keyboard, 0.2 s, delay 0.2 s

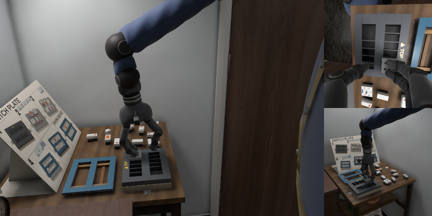R -82 491 837, 13 99 2, -99 13 -10, 44, tips 0 -36 176, 15 31 176, -15 31 177. Base. Camera 567, -1 38 93, 100 3 0

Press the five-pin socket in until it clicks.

> d1 r24 w30 e1 j1 z14 index 0 -5 -2 middle 0 -4 -2
